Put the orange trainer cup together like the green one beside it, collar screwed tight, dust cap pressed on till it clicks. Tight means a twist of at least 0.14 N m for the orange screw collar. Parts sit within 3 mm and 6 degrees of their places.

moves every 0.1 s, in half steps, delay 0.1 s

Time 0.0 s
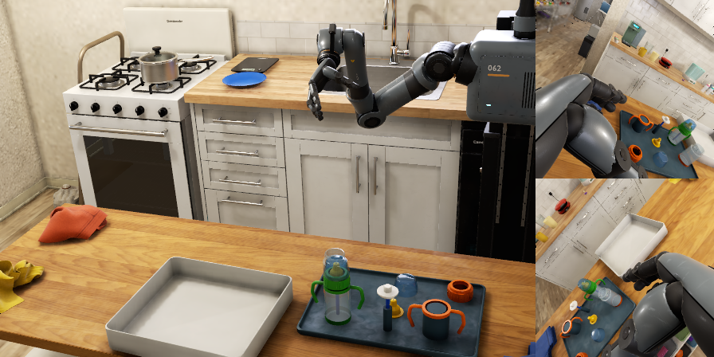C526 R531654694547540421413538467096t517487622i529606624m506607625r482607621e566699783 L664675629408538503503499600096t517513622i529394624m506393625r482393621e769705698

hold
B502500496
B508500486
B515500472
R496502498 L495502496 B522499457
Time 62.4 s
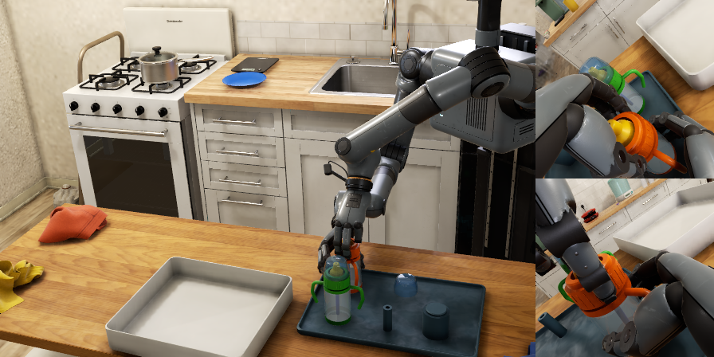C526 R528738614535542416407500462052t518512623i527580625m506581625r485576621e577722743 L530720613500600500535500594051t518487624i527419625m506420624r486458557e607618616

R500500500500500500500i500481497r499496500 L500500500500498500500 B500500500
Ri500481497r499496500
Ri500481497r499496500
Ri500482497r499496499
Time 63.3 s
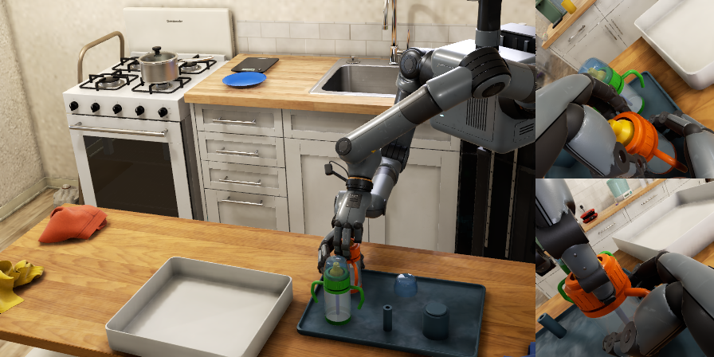C526 R528738614534542416407500463052t517512623i527580625m506581625r485576621e578722742 L530720613500600500536500593051t518487624i527419625m506420624r486458557e607618616

Ri500482497r499496499 Lt499472494
Ri500482497r499496499
Ri500482497r499496499
Ri500482497r499496500
Ri500482497r499496500
Ri500482497r499496500 L499500502
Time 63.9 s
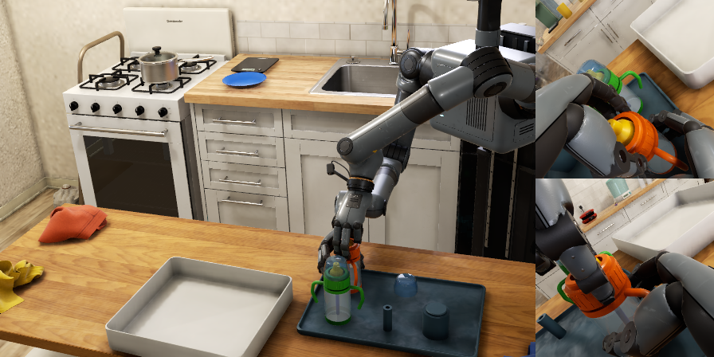C526 R528738614534542416407500463052t517512623i527580625m506581625r485576621e578722742 L530720613500600500539500592051t519487624i527419625m506420625r486458557e608618615

Ri500482497r499496499
Ri500482497r499496499 Lt497472494m500513497
Ri500482497r499496500
Ri500482497r499496500
Ri501482497m500489497r499496500
Rt499533492i501482497r499496499 L499500502500498500500t498484498i500509499m500507499
Ri501482497r499496499 L499500502500492500500t500499500i500501500m500501500
Ri501482498r499496499 L500498500500492500500t500501500i500499500m500499500
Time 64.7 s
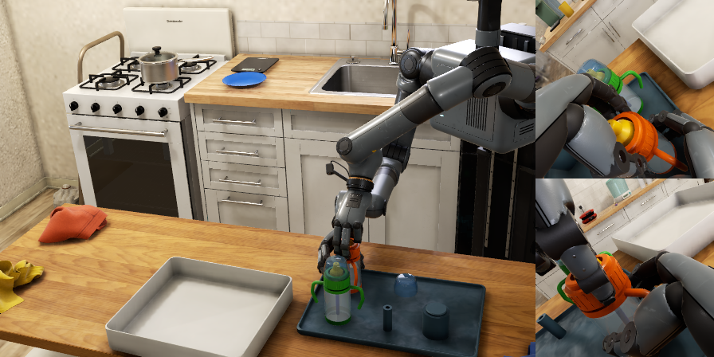C526 R528738614534542416407500463052t517512623i527580625m506581624r485576621e578722742 L530720613500600500537500593052t518487624i527419625m506420625r486458557e607618616

Ri501482498r499496500 L500492500t500501500i500498500m500498500
Ri501482498r499496500 L500478500t500501500i500498500m500498500
Rt501533493i501482497r499496500 L500460500t500502500i500497500m500498500
Ri501482497r499495499 L507444499500504500500t500508500i501493500m500493500r500501503
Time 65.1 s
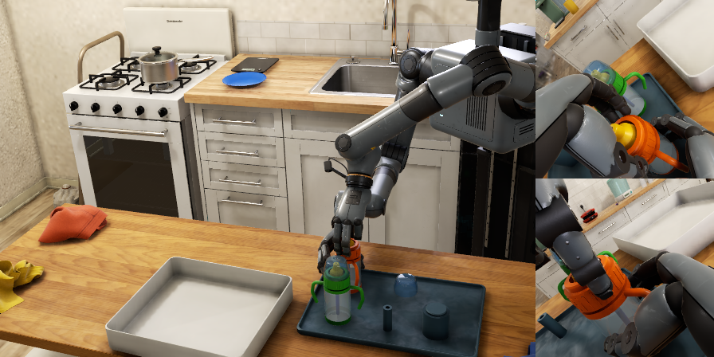C526 R528738614534542416407500462052t516512623i527580625m506581624r485577621e577722742 L530717613500600500534500594057t518490624i527417625m506417625r486458557e607617616

Rt502533493i501482497r499495499 L519432495500508500500t499510500i501490500m500490500r500502506
Ri501483497r499496499 L543442490500512500500t499507500i501494500m500493500r500502506
Ri501483497r499496500 L576472481501514498500r500501506
Ri501483498r499496500 L595510476501516498500e582488452
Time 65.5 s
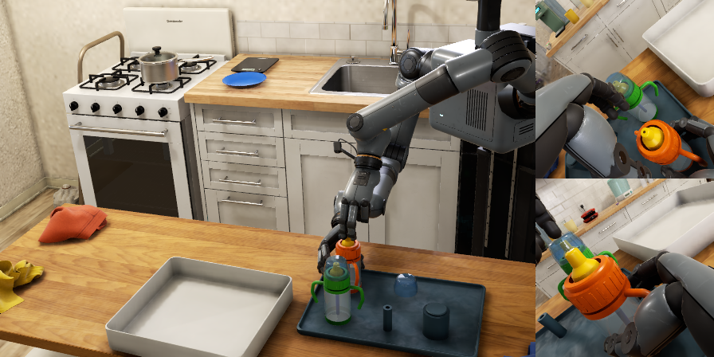C526 R528738614535542416407500462052t516512623i527580625m506581624r485577621e577722742 L537705612499600500541501591075t517499624i528408625m506408625r487460563e616609613

Ri501483498r499496500 L593540477500516500500e572510448
Ri501483497r499496499 L579566480501516498500r500500501e556532450
Rt503533493i501483497r499495499 L564582484501516498500e533542460
Ri501483497r499496500 L551588487500514500500e516544468
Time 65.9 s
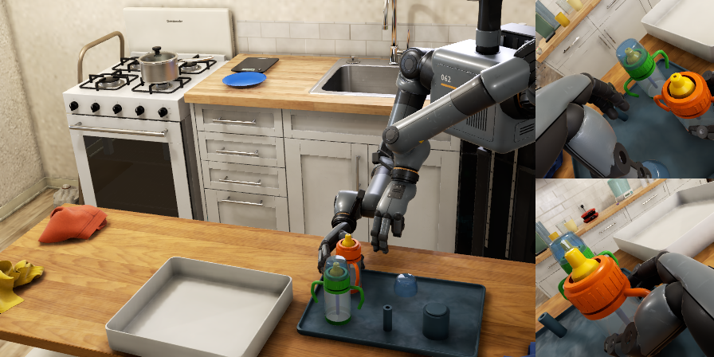C526 R528738614535542416407500462052t516512623i527580625m506581624r485577621e577722743 L555715607500600500552500586075t517499624i528408625m506408625r487460566e632610603

Ri501483497r499496500 L542580490500512500500e513548471
Ri501483497r499496500 L531558494500508500500e510540478
Ri501483497r499496499 L515526496498504499500
Ri501483498r499496499
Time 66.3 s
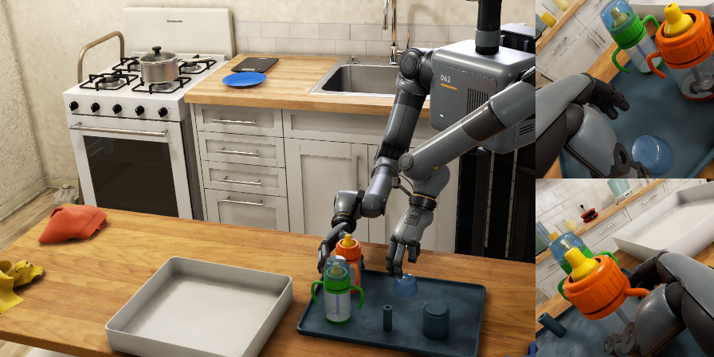C526 R528738614534542416407500462052t516512623i527580625m506581624r485577621e577722743 L563730605500600500558500581075t517499624i528408625m506408625r487460566e635619596

Ri501483498r499496500 L499500502500500500500
Ri501483497r498496500
Ri501482497r498496500
Ri501483497r498496500 L501510503t500496500i500505500m500505500
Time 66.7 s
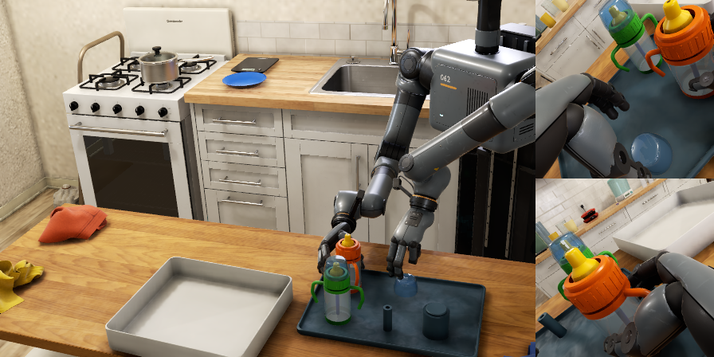C526 R528738614535542416407500462052t516512623i527580625m506581624r485577621e577722742 L563730605500600500558500581075t517499624i528408625m506408625r487460566e635620596

Rt503534493i501483497r498496500 L502532505
Ri501483497r498496499 L501550507t500496500i500505500m500505500
Ri501483497r498495499 L501556507t500496500i500505500m500505500
Ri501483497r498496499 L502550505t500496500i500505500m500505500
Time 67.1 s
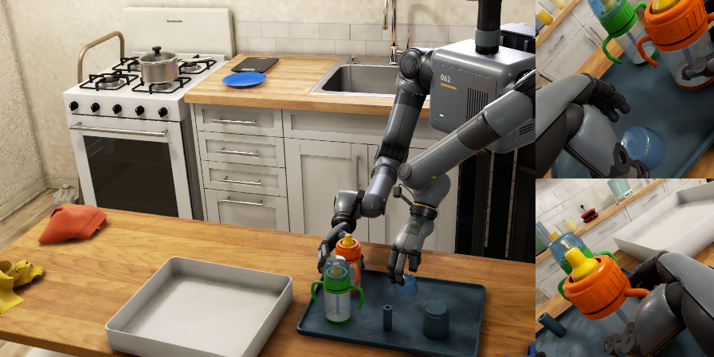C526 R528738614534542416407500462052t516512623i527580625m506581624r485577621e577722743 L564737606500600500558500581066t517495624i527413625m506413625r487460566e632623596

Ri501483497m499489498r498496500 L503540503t500496500i500505500m500505500
Rt503534492i501483497m499489498r498496500 L502526501t500496500i500505500m500505500
Ri501483497m499489498r498496500 L500512500t500496500i500505500m500505500
Ri501483498m499489498r498496500 Lt500496500i500505500m500502500
